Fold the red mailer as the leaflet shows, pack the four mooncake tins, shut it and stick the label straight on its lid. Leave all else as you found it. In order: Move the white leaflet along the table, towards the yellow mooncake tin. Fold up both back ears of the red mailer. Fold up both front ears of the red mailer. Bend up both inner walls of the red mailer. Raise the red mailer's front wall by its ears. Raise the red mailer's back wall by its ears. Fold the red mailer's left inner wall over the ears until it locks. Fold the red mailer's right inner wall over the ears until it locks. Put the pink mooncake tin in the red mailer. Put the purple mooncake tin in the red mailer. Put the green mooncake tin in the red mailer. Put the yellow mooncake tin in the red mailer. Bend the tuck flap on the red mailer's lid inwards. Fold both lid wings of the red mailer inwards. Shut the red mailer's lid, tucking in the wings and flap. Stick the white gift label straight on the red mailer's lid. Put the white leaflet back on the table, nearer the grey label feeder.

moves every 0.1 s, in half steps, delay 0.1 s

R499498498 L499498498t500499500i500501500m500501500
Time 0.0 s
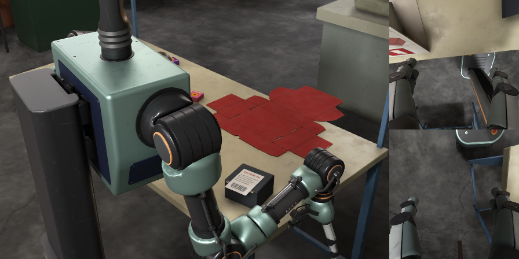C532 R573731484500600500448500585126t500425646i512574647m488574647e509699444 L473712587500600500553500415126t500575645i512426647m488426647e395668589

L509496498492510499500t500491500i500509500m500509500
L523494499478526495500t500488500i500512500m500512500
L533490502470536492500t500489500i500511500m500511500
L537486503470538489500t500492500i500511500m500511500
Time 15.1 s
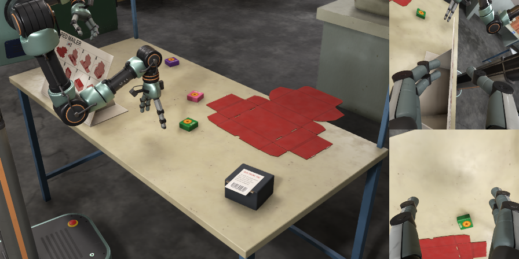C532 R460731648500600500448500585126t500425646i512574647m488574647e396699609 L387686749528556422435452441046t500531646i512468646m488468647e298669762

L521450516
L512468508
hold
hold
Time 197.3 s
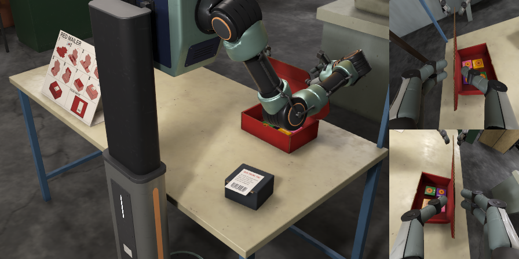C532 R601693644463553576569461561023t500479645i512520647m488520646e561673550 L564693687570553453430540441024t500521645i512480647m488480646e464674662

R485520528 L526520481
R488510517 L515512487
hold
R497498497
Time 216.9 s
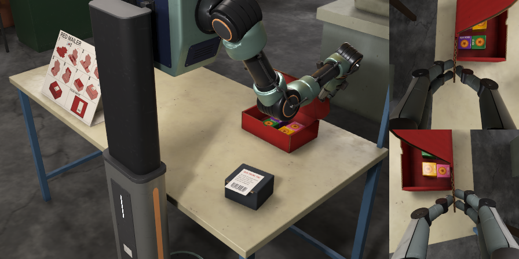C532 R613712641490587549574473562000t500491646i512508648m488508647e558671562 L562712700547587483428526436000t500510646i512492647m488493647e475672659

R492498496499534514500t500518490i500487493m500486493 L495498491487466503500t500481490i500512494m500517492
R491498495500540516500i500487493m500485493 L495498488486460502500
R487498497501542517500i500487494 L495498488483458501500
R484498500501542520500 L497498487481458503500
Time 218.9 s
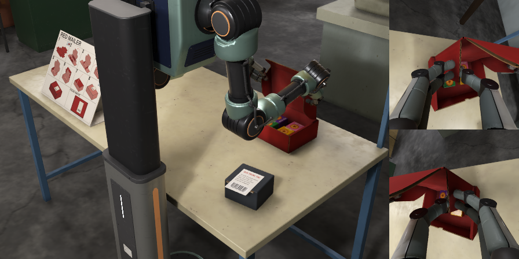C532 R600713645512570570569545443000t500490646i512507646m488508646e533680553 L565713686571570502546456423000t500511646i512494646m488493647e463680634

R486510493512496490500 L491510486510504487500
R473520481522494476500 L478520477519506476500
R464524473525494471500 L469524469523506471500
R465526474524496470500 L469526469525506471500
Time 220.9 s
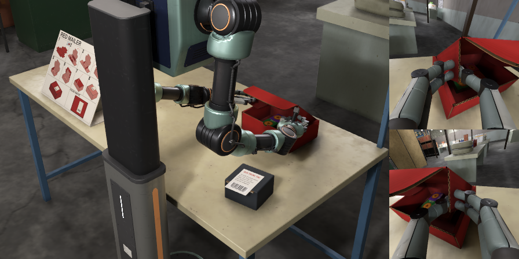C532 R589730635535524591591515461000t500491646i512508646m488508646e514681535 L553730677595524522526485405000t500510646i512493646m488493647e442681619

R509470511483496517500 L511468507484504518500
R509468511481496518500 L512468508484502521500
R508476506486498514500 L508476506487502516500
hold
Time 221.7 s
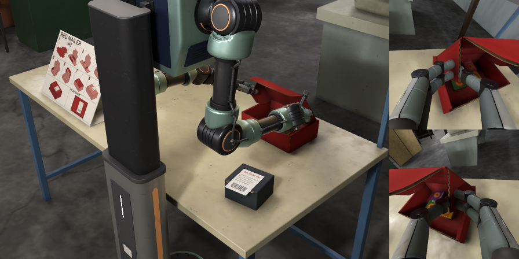C532 R592723637530543586588523458000t500491646i512507646m488508646e515681536 L555723680589543517529477407000t500510646i512494646m488493647e444681619

Rt500519489i500490496m500489496 Lt500481489i500508497m500514494
Rt500509496i500495499m500495499 Lt500491496i500504499m500507498
Rt500499500i500501500m500501500 Lt500501500i500499500m500499500
Rt500498500i500502500m500502500 Lt500502500i500498500m500498500
Rt500497500i500503500m500503500 Lt500502500i500497500m500497500
Rt500497499i500504500m500504500 Lt500503500i500496500m500496500
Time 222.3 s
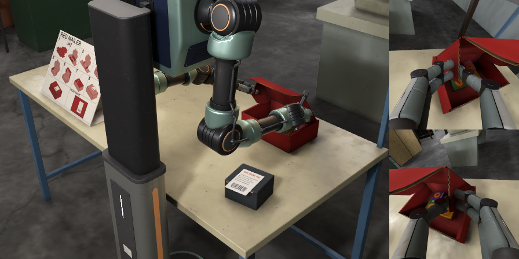C532 R592723637529542586588524458003t500489646i512509646m488509646e515681536 L555723679589543517529476407003t500512646i512492646m488492647e444681619

Rt500491499i500510500m500510500 Lt500509499i500490500m500489499
Rt500484500i500520500m500521500 Lt500516499i500479500m500480499
Rt500478500i500526500m500527500 Lt500522499i500475500m500471498
Rt500474500i500526500m500526500 Lt500525500i500473500m500471499
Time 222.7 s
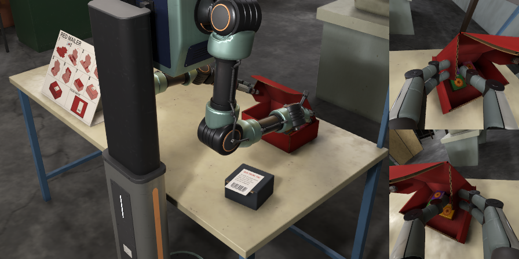C532 R592723637529542586588524459022t500480645i512519646m488520646e516681536 L555723679589543516528476407022t500521646i512482646m488481646e444681620

Rt500473500i500526500m500526500 Lt500526500i500474500m500474500
Rt500473500i500525500m500526500 Lt500524500i500476500m500478501
Rt500477500i500525499m500524500 Li500484500
Lm500493500
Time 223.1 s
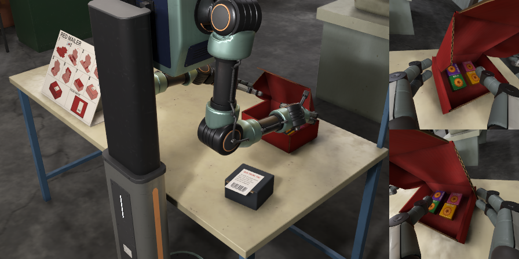C532 R592723637529542586588524459087t500448646i512551647m488553647e516681536 L555723679589543516528476407086t500552646i512449647m488448647e444681620

Rt500490499i500509499
Rt500494499i500503500
Lt500501500
Rt500499500
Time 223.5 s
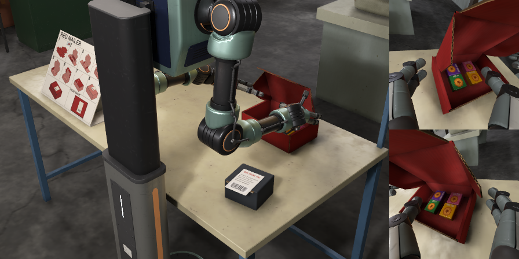C532 R592723637529542586588524459119t500431646i512568646m488568647e516681536 L555723679589543516528476407101t500559646i512441647m488441647e444681620

Rt500501500
R497498497
R496496495 L495496497
R492492491 L489492493
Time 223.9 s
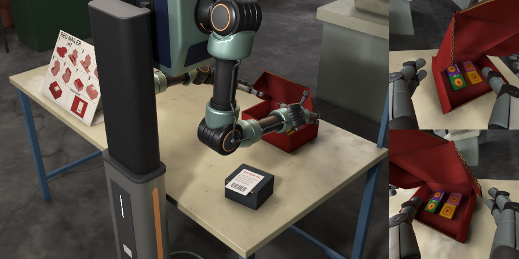C532 R591723637529542586588524459120t500431645i512568646m488568647e516681536 L555723679589543516528476407102t500560646i512441647m488441647e444681620

R488488486 L483490488
R485486482 L478488487
R482484479499498498500 L476484486503502500500
R491486476496492493500 L476486494507508502500
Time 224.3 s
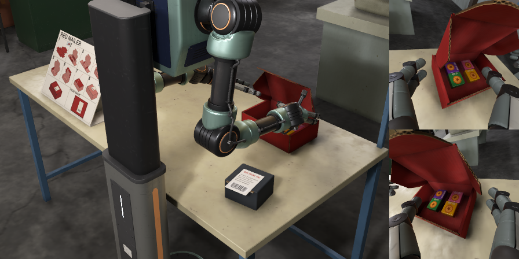C532 R589721634529542586588523459120t500431645i512568646m488568647e513681534 L551721677589543516528477407102t500560646i512441647m488441647e441680617

R504488476493482482500 L478492505513514503500
R520490478491474474500 L480494519518522503500
R530490477489468468500 L480496529524528506500
R530492477488464463500 L482498531526530507500
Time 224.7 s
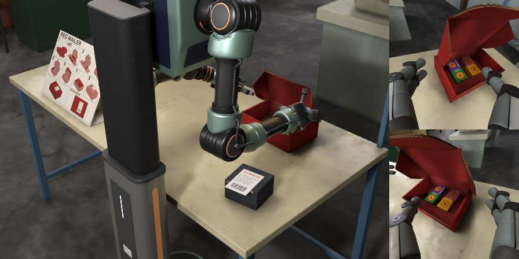C532 R591718629522544587596508472120t500431645i512568646m488568647e517680527 L547719679590543509516488402102t500560646i512441647m488441647e435680622

R529492478488462461500 L483500530528530505500
R526490484489462462500 L486498524528530503500
R521490488492464462500 L488498517527530501500
R518492490494462461500 L493498516528530500500
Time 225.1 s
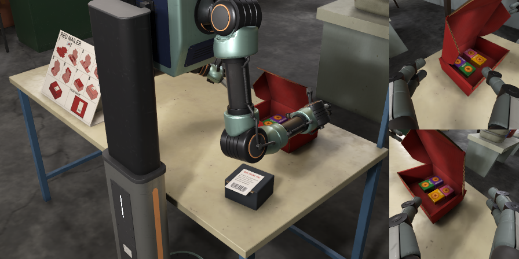C532 R597717625510547588598478500120t500431645i512568646m488568647e530679522 L544719685589546498493509401102t500560646i512441647m488441647e432680635

R516492492494462461500 L494498515528530500500
R515492496495462463500 L497498513528530500500
R513492497498462463500 L499498508529530497500
R511490501499462462500 L501498507527530495500
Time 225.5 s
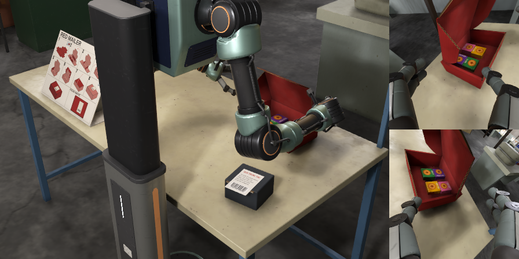C532 R600716624499549587583452528120t500431645i512568646m488568647e540678521 L543719688588547488472530409102t500560646i512441647m488441647e432679643

R510490502501462460500 L502498506527530495500
R508490504502462462500 L502498506528530493500
R505492503503462463500 L502498506528528493500
R507492505505462462500 L502500506528528490500
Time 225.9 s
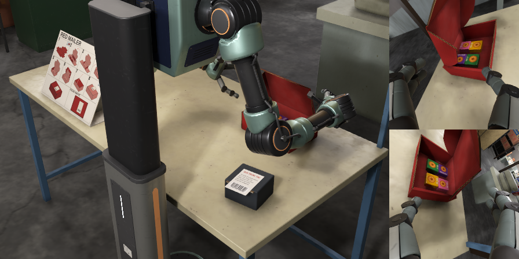C532 R602714624490550586559434546120t500431645i512568647m488568647e547677524 L544719689586546479456547423102t500560646i512441647m488441647e435679649

R507490505508462462500 L503498503527528488500
R507490505509460461500 L503498503528528487500
R505492503508462462500 L504500505528528487500
R504492505510462463500 L504498505528526487500
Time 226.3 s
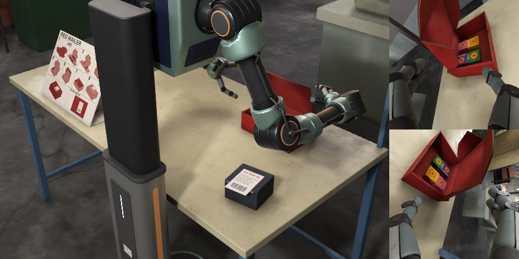C532 R604712625478550584518418554120t500431645i512568647m488568647e553676528 L545720690585544469447567448102t500560646i512441647m488441647e439678654

R504492507513462463500 L504498505527526485500
R504492507515462464500 L503500503527526483500
R504492507516462463500 L504498505527524483500
R504492507516464463500 L504498505527522483500
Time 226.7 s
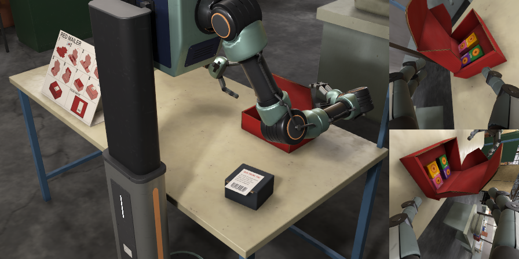C532 R605711627468550581479413545120t500431645i512568647m488568647e558674534 L546720691583541461448581474102t500560646i512441647m488441647e443677658

R502490509517464465500 L504498505527524480500
R501490510520464465500 L503500503526522478500
R499492511521464466500 L503498503528522477500
R499492511523464465500 L504498502528522477500
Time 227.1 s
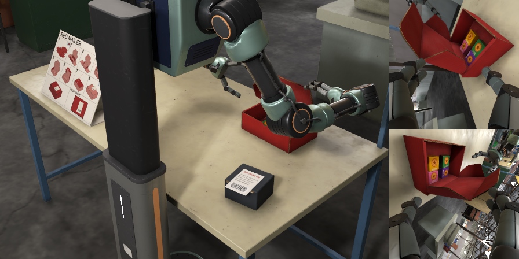C532 R605710629460548578447418523120t500431645i512568647m488568647e562673539 L547720692582536455459591500102t500560646i512441647m488441647e447676661

R500490513523466465500 L504500502526520475500
R499492508516476476500 L503498503519514482500
hold
R499498498500498497500
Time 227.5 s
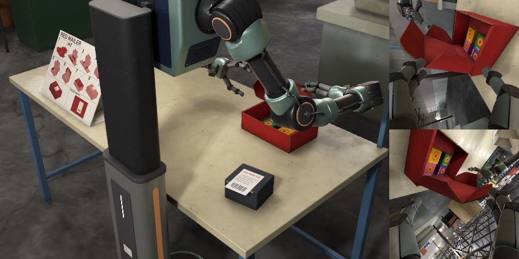C532 R605708632453546575429430499120t500431645i512568647m488568647e566671545 L548720693581531450475595519102t500560646i512441647m488441647e452675664

R497498497
hold
hold
R502498509497502515500 L516488500
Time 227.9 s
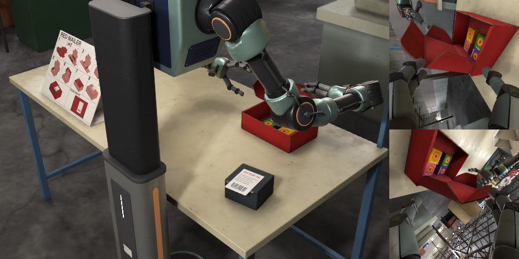C532 R605708632453547575429430499120t500431645i512568646m488568647e566670545 L548720693581532450474595519102t500560646i512441647m488441647e452675665

R504496517493504532500 L533478499
R505496522490504537500 L541472499501502502500
R505496519491504536500 L541474499
R505494519491504536500 L540472498
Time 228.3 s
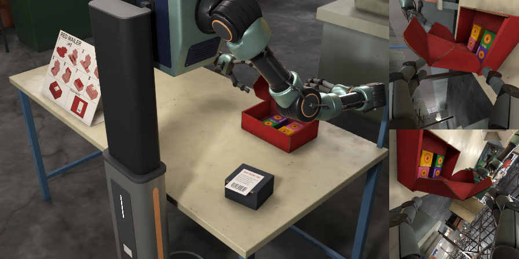C532 R606708635446539574446416505120t500431645i512568646m488568647e570667552 L555715693580532450474595519102t500560646i512441647m488441647e456674665

R501496517491504533500 L536474496
R493500516493502526500 L529480488
R483504514496502517500 L523490481
R478506511498500507500 L515498477
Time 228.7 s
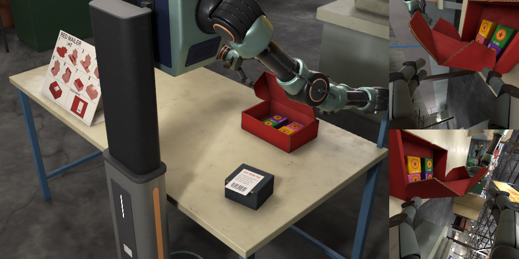C532 R606708640439530574466406510120t500431645i512568647m488568647e577660561 L563711692580533450474595520102t500560646i512441647m488441647e462673665

R472508507 L509502477
R474506506500500500500 L503502485
R477502506 L502498493
R480500507 L502496496
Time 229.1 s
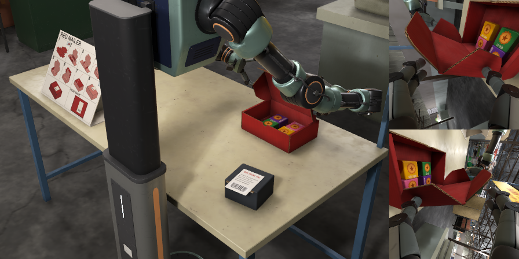C532 R602710641439529573468406511120t500431645i512568646m488568647e574662562 L565712688580533450474594520102t500560646i512441647m488441647e463674662

R479500509 L502496496
R481498511 L505498491
R481498511 L507498486
R481502505505500496500 L503502485
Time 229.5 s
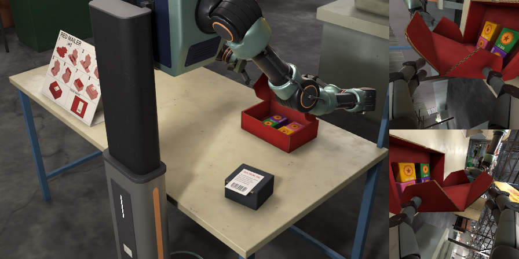C532 R598710644439530573468406511121t500430645i512568646m488568647e571665561 L566712687580533450474594520103t500561645i512441647m488441647e464674661

R479508497509500489500 L498506486t500498500
R477512488514500486500 L494510487
R477516482517500483500t500502501 L491512489
R478520480517500480500 L489514491
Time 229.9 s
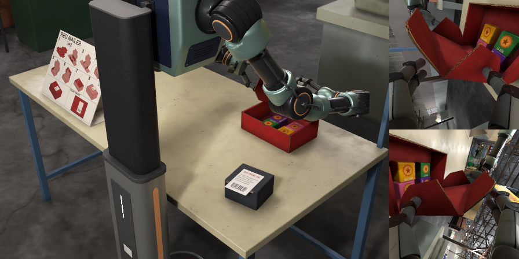C532 R594713643442529576460409505121t500430645i512568646m488568647e566669558 L565714685580533450474594520103t500561645i512441647m488441647e463675660

R476522481518500477500 L489516493
R476524481518500477500 L489516493t500498500
R479522481517500480500 L489516493
R487514487511500488500 L493510495
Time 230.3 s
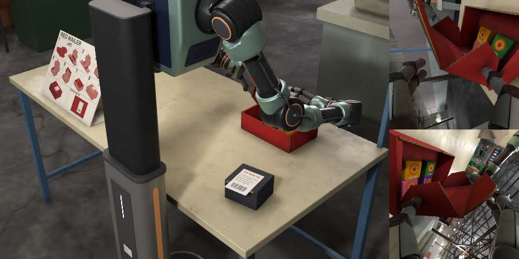C532 R590718639447529579445417494120t500431645i512568646m488568647e559673551 L563717683580533450474594520101t500560645i512441647m488441647e462676659

R495504497 Lt500499501
Ri500499500
R497498500500498500500
hold
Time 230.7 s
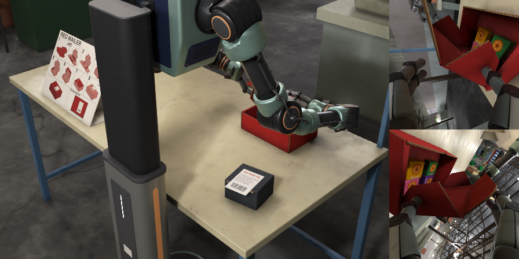C532 R589719638448529580442419491120t500431646i512569646m488568647e557675549 L563718683580533450474594520101t500559646i512441647m488441647e462676659

R497498500499500498500 L499498498
R498500494493504495500 L490502503498500501500
R498502488488506489500 L478506508497496503500t500500501
R500504484484508484500 L474510509495494504500t500501500
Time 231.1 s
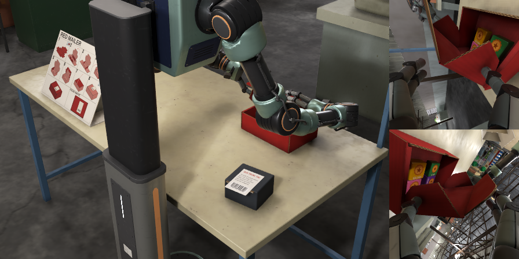C532 R589719638449532580440420494120t500431646i512568646m488568647e556675548 L562718684580533450473594519101t500559646i512441647m488441647e461676659

R497506484484508487500i500499501 L475512508495496504500
R493514485489504493500t500499500 L481516505
R493524488495502497500i500498501 L486524499500498500500
R492528491 L491528495
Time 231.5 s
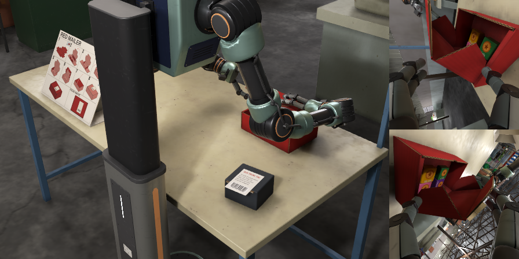C532 R588722634456544578434425505120t500431646i512569646m488568647e551677543 L557722686580534451470594516102t500560646i512441647m488441647e458676660

R489528491502500499500 L492530491
R489526493504500502500i500497501 L495526491
R489522496508500506500i500496501 L499518490
R493514501511500509500 L504512489
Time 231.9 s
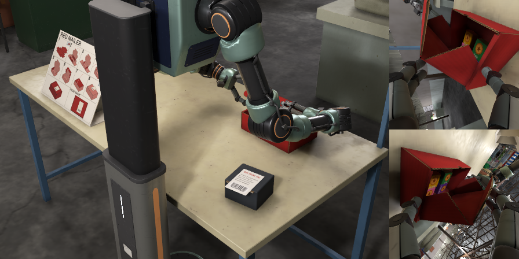C532 R586728633456543579435424504121t500431646i512570646m488568647e550678543 L556729684581534452470594516102t500560646i512441647m488441647e459676659

R494510502513500510500 L507506486
R494508505515500511500i500496501 L510504484
R493508504513500510500 L508504485
R493504504509500508500t500502500 Lt500499500
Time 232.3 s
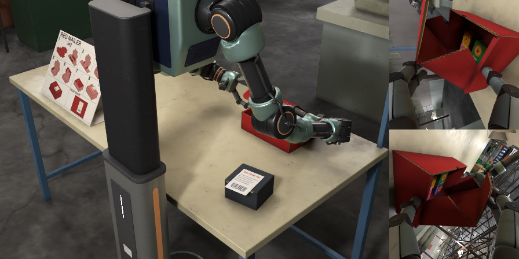C532 R586731633453531583441420497123t500428645i512569647m488568647e553677546 L557730682581534452470594517103t500561645i512441647m488441647e460676658

Rt500504501 L504502489497500500500
Rt500505501i500496501
Rt500506502 Lt500498500
Rt500506502
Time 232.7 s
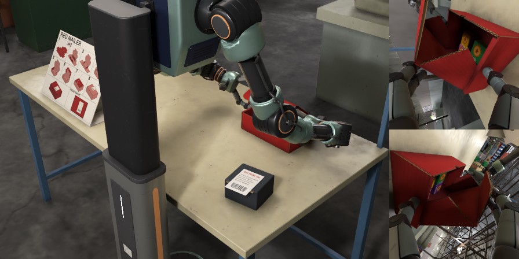C532 R586731633454529584442419496123t500428644i512568647m488568647e554676547 L557731682580536453469593518103t500562645i512441647m488441647e460676657

Rt500507503 Lt500497501
Ri500494500m500505499
Rt500507502i500489502m500507499
Rm500507499 Lt500496501
Ri500492502m500507498
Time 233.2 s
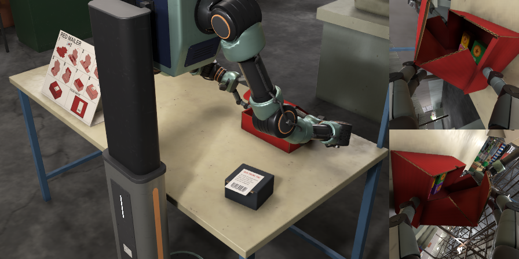C532 R586731633454529584441419496124t500428645i512566646m488572646e554676547 L557731682580536453469593518103t500562645i512441647m488441647e460676657

Rt500506502i500495501m500506498 Lt500496501
Ri500496500
Lt500496501
Lt500495501
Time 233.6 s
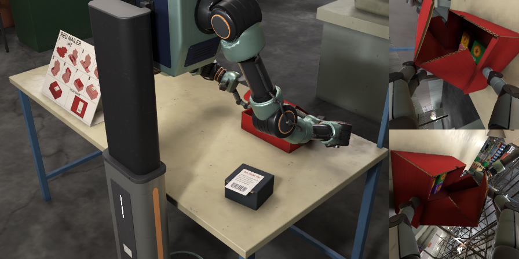C532 R586731633454529584441419496126t500428644i512564647m488580644e554676547 L557731682580536453469593518103t500561645i512441647m488441647e460676657

hold
Lt500495502
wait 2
R486502512495508494500 L505500491t500495501
R480504519488520486500 L507500489
R474504522487526482500 L505498488t500495501
R474506522487526482500 L507498486
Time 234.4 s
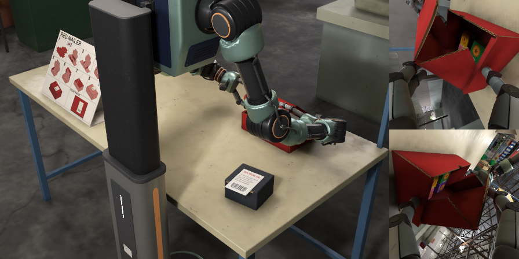C532 R585732635462536585436423505126t500428644i512564646m488580644e547679543 L557731682580536453468593518102t500560646i512441647m488441647e460676657

R477506522489524483500 L507498486497502497500
R481506521491524486500 L508498485500504500500
R484508518494524487500 L508498485501506502500
R486508517496524485500 L508500485503506503500
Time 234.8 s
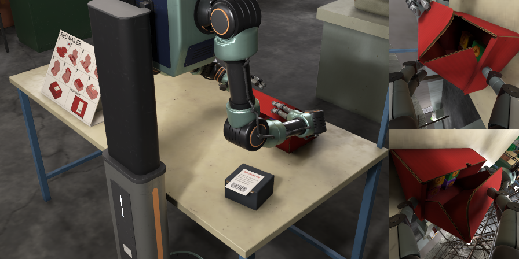C532 R582733638485549586428435525126t500425643i512565646m488580644e532681540 L558731681579538452468592520102t500561646i512441647m488441647e460676657

R487508516497522487500 L512500483508508504500t500494501
R489508515495520488500 L512500480514512507500
R489508515497518487500 L512500477516514510500
R489508512497518487500 L512500477516514510500
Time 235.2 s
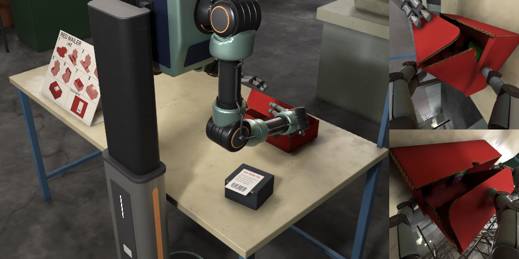C532 R581735641505553585426445539126t500425643i512565646m488580644e520682541 L558732680574547451464588531102t500560646i512441647m488441647e462677656

R492504509 Lt500494501
R495500507500506500500 L506500485500504500500
hold
hold
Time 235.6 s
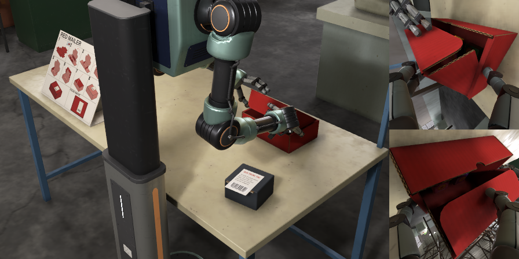C532 R580736642515554583426451545126t500424643i512563646m488582643e514681543 L559732678568556452462583541104t500562645i512440646m488441647e464677654

Lt500492501i500502501
R497500505501502502500
R495502507503506497500 L504502483505506503500t500491501
R494504508504508492500 L506504479515510508500i500503500
R494504508507510489500 L506506476519512510500
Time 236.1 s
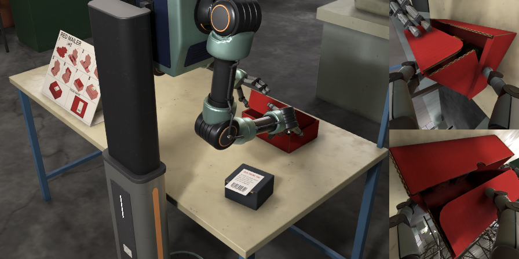C532 R580736642517553583425452546126t500424643i512563646m488582643e513681543 L559732678566558452461581544104t500562645i512439647m488441647e464677654

R494504508507510489500 L506508476519514510500i500505501
R492504506507506489500m500496502 L506508476519512510500t500490502
R492504506507504489500m500493503 L506508476519512510500i500507502
R494504505507502489500i500499500m500491504 L505510478520510512500t500489502
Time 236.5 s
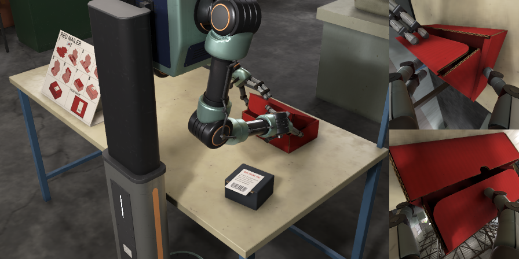C532 R579738642526548584422459547126t500424643i512561647m488583642e509680544 L560733676557570457459569559106t500562645i512438646m488441647e468677650

R495502504505500491500m500489505 L505510478520510512500i500508502
R497502503505498493500 L505512478519510513500t500488502
R497502503503496495500m500490505 L503512479517510512500t500488502i500508502
R498498504503498497500 L503508482511506507500t500488502
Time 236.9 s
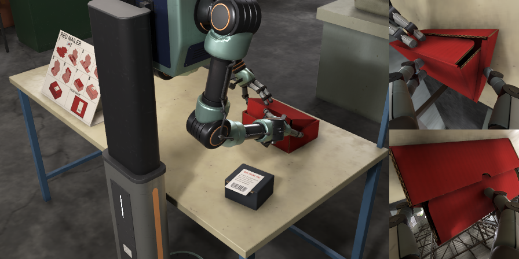C532 R578739642529543585418466546126t500423643i512561647m488580644e508680543 L561734674549579464459558570105t500562645i512439646m488441647e472677645

L501506486t500487502
R498496507i500497500m500505497 Li500505501
Rm500508495
R499496506t500506503i500508500m500491502 Lt500487501
